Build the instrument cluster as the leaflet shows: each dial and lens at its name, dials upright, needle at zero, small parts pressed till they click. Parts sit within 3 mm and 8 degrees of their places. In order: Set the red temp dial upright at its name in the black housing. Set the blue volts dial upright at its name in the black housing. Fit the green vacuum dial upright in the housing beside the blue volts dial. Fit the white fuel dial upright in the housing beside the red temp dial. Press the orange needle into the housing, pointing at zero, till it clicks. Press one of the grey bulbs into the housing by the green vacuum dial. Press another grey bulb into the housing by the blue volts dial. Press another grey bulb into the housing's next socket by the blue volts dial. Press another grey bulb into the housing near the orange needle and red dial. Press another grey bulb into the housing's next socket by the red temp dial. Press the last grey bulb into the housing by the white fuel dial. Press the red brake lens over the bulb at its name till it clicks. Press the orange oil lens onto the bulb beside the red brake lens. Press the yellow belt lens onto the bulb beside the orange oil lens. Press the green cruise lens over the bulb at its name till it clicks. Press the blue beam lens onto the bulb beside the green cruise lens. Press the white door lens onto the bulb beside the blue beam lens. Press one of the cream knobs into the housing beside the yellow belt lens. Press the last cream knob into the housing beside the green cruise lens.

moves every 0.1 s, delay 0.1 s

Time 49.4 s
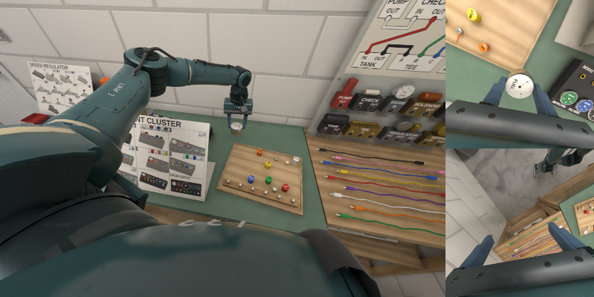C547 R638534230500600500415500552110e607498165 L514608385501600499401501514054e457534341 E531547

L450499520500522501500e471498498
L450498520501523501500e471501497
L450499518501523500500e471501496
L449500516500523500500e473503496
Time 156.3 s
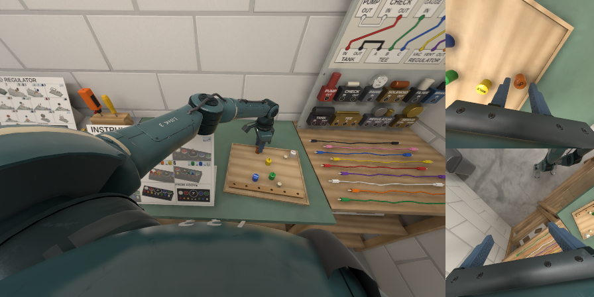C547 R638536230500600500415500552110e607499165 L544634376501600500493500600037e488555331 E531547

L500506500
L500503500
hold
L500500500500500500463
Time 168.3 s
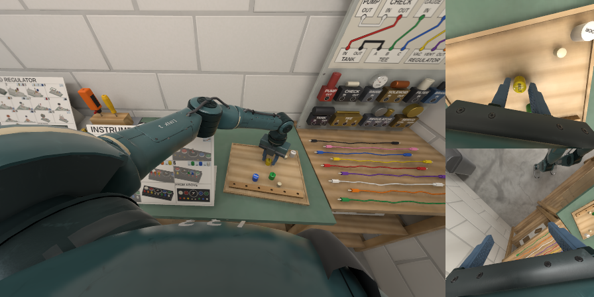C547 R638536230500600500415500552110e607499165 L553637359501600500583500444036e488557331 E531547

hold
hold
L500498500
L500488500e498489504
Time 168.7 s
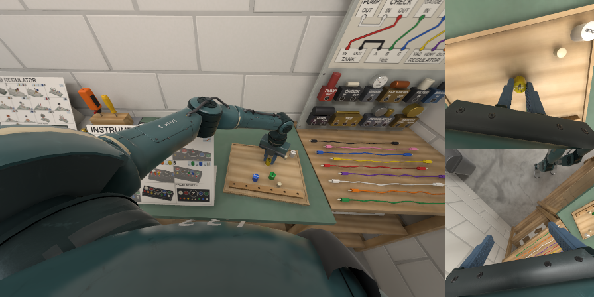C547 R638536230500600500415500552110e607499165 L553637359501600500583500444023e488557331 E531547

L499476501500499500500
L493468502500495500500
L485467503499490500500
L470469506499486500500
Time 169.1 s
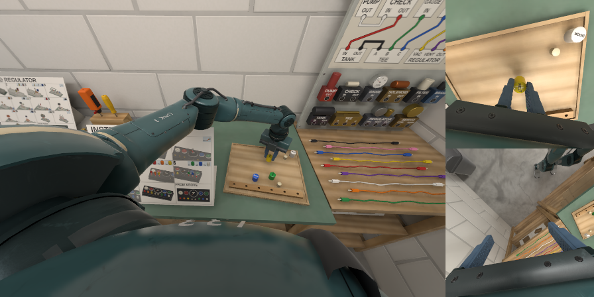C547 R638536230500600500415500552110e607499165 L552628359501600501584500446023e485551334 E531547

L458473508499484500500e453479516
L450480509499483500500e448480513
L448485510499482500500
L447489510499482500500
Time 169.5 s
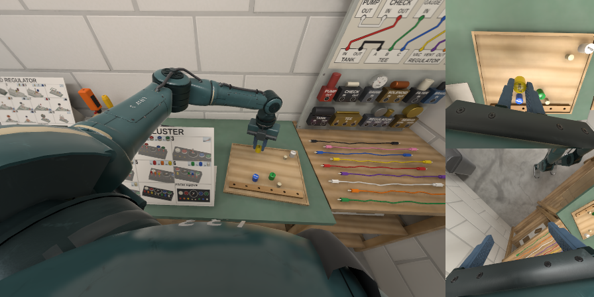C547 R638536230500600500415500552110e607499165 L536617362501600500594499466023e466543340 E531547

L447491510499483501500
L446492510500483501500
L446493511500483500500
L446495511500483500500e455493492
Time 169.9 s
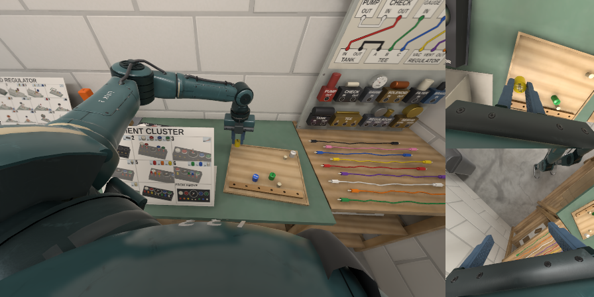C547 R638536230500600500415500552110e607499165 L513613366501600500600499492023e445540341 E531547

L445497511499482501500
L446497510499482501500
L446498510500483500500
L445498510500483500500
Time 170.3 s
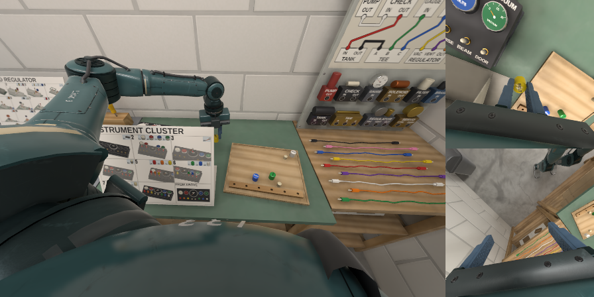C547 R638535230500600500415500552110e607499165 L490611371501600500598499518023e426538336 E531547

L445499511500483500500
L446500511500483500500e469499482
L445501511500483501500e472498481
L445501510500483501500e476500482
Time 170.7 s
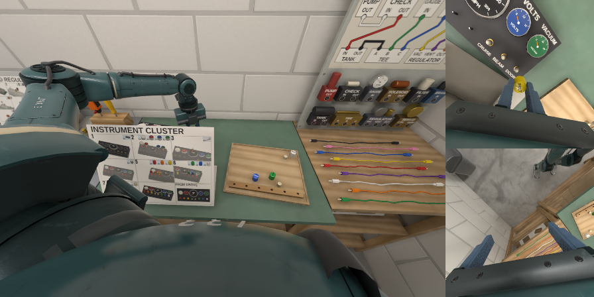C547 R638535230500600500415500552110e607499165 L467610375502600500591498542023e410538328 E531547

L446502510499483501500e479501483
L446503510500482500500e481501484
L445503511500482500500
L446504510500483500500
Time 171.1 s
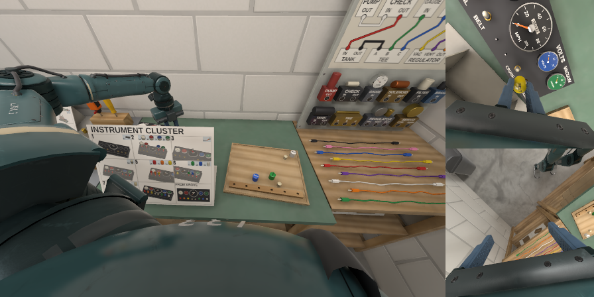C547 R638536230500600500415500552110e607499165 L444611380501600500577499564023e401538320 E531547

L447506510500483501500
L449508510500484501500
L455510509500486500500
L465514507500488500500
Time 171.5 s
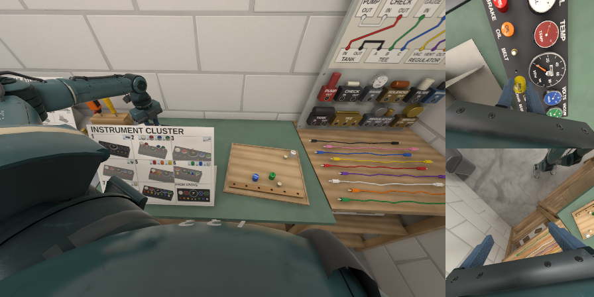C547 R638536230500600500415500552110e607499165 L421614384502600500559499581023e397539316 E531547

L476515504500490501500
L489510502
L496503501
L500500500501500500500
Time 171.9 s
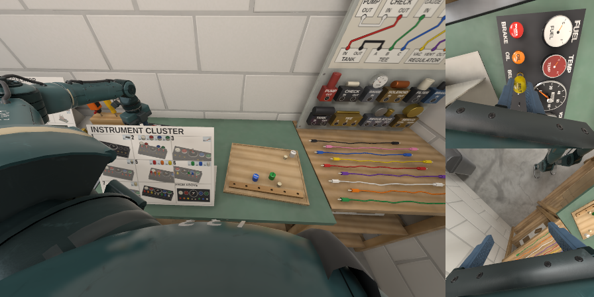C547 R638536230500600500415500552110e607499165 L410619386501600499547500588023e397540316 E531547

hold
hold
L500503501
L500507501
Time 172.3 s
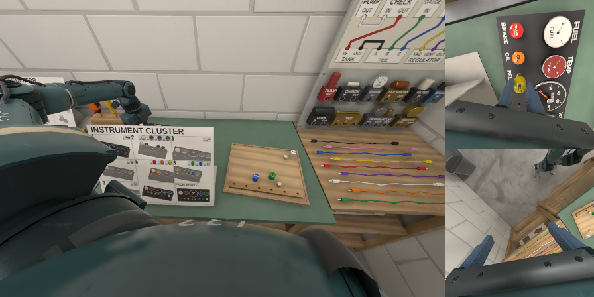C547 R638536230500600500415500552110e607499165 L410619386501600500547499588023e397540316 E531547

L500512500
L500515500
L500514500
L500512500
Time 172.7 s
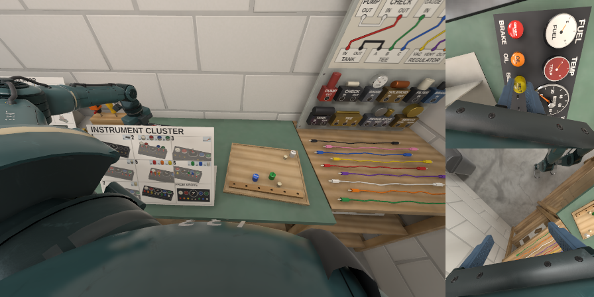C547 R638536230500600500415500552110e607499165 L410624386501600500547499588023e398541317 E531547

hold
hold
L500501500
hold
L500502500
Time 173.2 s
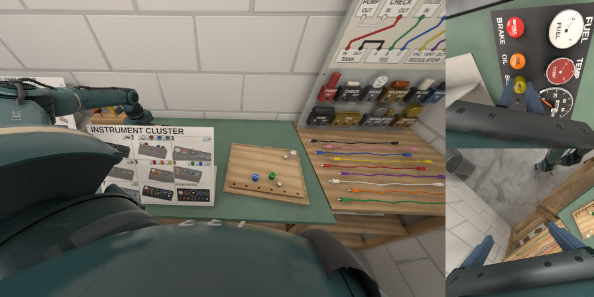C547 R638536230500600500415500552110e607499165 L410627386501600500547499588023e399542318 E531547

L500506500
L500510500
L500513500
L500515500
L500516500
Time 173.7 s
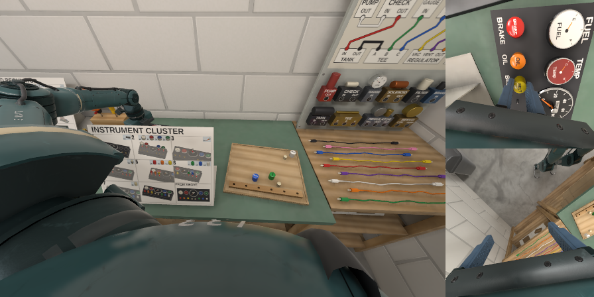C547 R638536230500600500415499552110e606499166 L410627387501600501546499589023e399542319 E531547

hold
L499511500
L499505500
L500501500
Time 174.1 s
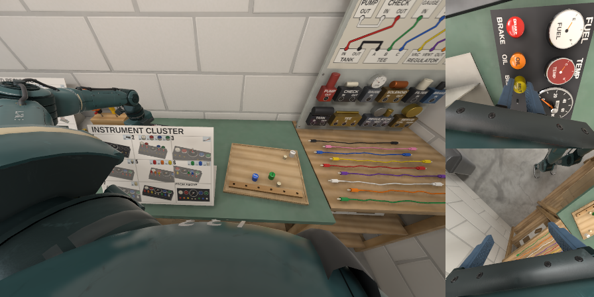C547 R638536230500600501415499552110e606499166 L410627387501600501546499589023e399542319 E531547

L500498500
L500497500
hold
hold
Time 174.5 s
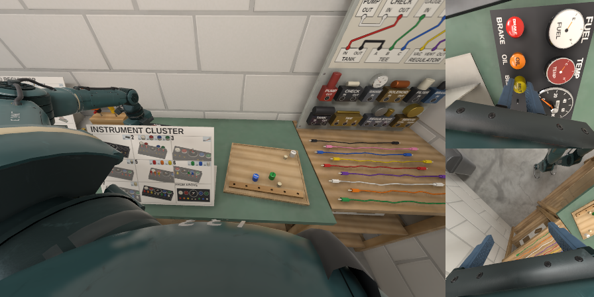C547 R638535230500600500415500552110e607499165 L410627386501600501547499588023e398542317 E531547

L500497500499500500510
L500497500499500500509
hold
hold
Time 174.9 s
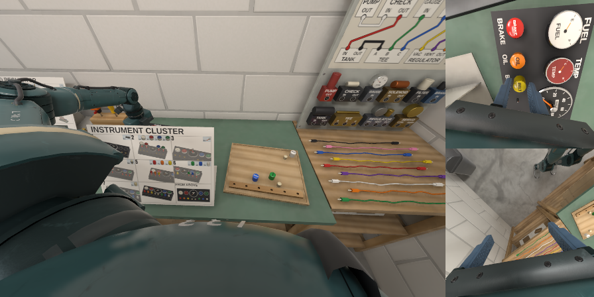C547 R638536230500600500415500552110e607499165 L410626386501600500547499589032e398542318 E531547

L500494500
L500482500
L508476499500503500500
L523481499500509500500
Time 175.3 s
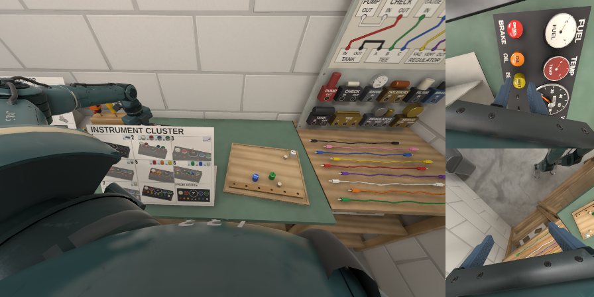C547 R638536230500600500415500552110e607499165 L410621386501600500547499588032e398541317 E531547

L538489498500515500504e504495506
L549494497500519500500e508495510
L555496495500521500500
L556497493500521500500
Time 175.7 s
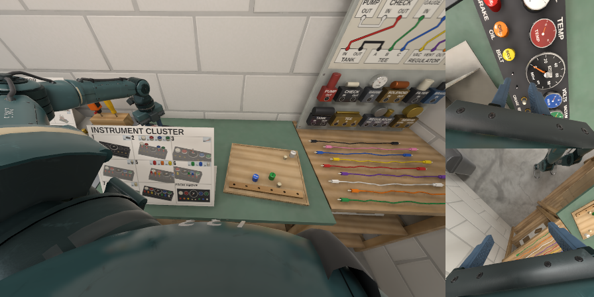C547 R638536230500600500415500552110e607499165 L427617385501600500566499575036e399539318 E531547

L556498491500521500500
L555499490499520500500
L555499489499520500500
L556499488500521499500e522498517
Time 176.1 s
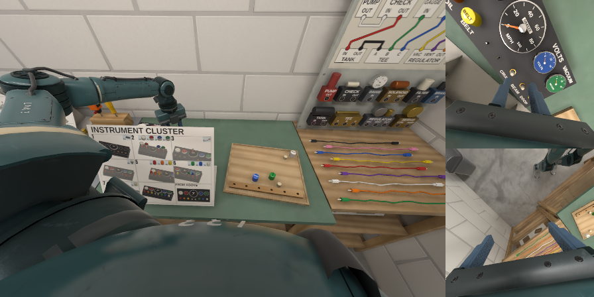C547 R638536230500600500415500552110e607499165 L451615381500600500586500552036e405539324 E531547

L555500487500521499500e525498517
L554500486500521500500e527498517
L554501484500521500500e530499517
L554501484500521500500
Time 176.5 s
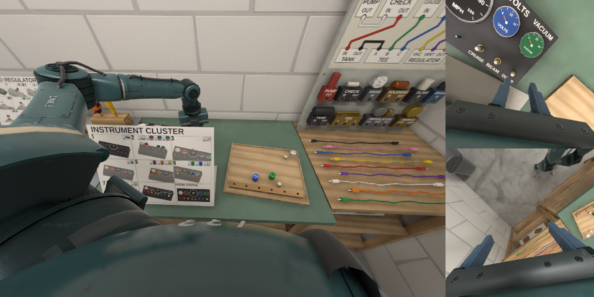C547 R638536230500600500415500552110e607499165 L475615375500600500597500522036e416538331 E531547

L553501483500521499500
L553502482500520499500
L552503481500520500500
L553503480500521500500e540502510
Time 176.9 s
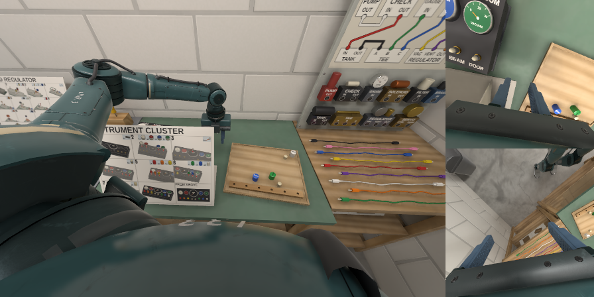C547 R638535230500600500415500552110e607499165 L497616368500600500600500492036e430539337 E531547

L553503478500521500500e542500508
L552504477500521500500e545502506
L551505477500521500500e545505503
L550506476500521499500e543506500
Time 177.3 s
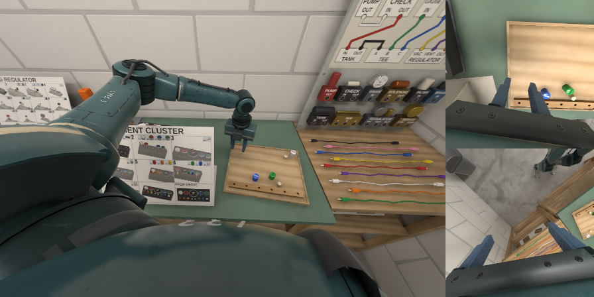C547 R638535230500600500415500552110e607499165 L520617359499600500592501461036e448540341 E531547

L549508475500521499500e544507497
L548509474500520500500e546509494
L546512473500520500500e544511491
L541516475500519500500e540512489
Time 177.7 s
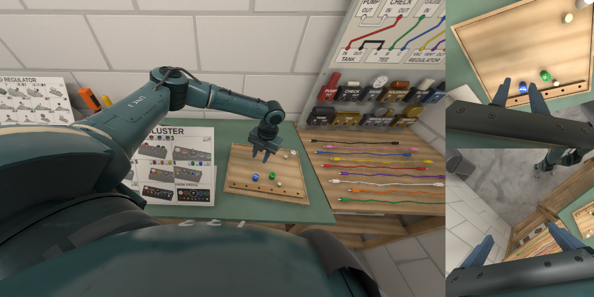C547 R638535230500600500415500552110e607499165 L541621348499600500576500435036e468543340 E531547

L532518480500516499500e533512489
L521521485500513500500
L511516492500509500500
L504509497
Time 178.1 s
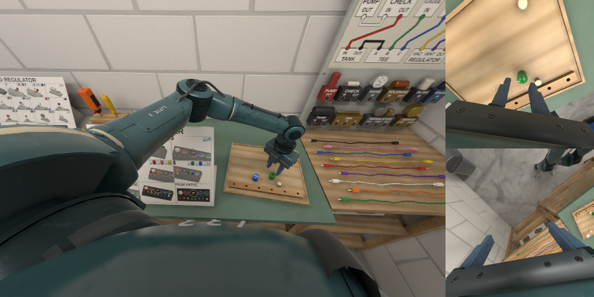C547 R638535230500600500415500552110e607499165 L553629340498600500560501420036e482548336 E531547

hold
L500500500500500499500
hold
hold
